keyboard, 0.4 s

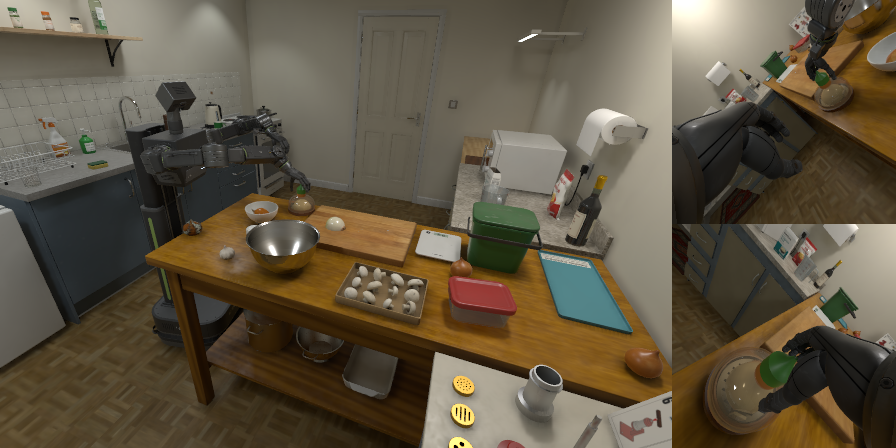R -156 578 1489, 9 100 0, 98 -9 -15, 70, tips 13 -2 105, 17 81 105, 3 81 106, -11 81 102, -23 81 89. L -287 476 1758, 17 98 -12, -81 21 54, 36, tips 13 -15 105, 18 -63 105, 4 -63 105, -11 -64 102, -23 -66 92. Base. Camera 693, 2 46 89, 100 -3 0

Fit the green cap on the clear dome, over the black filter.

R> a2 r23 s2
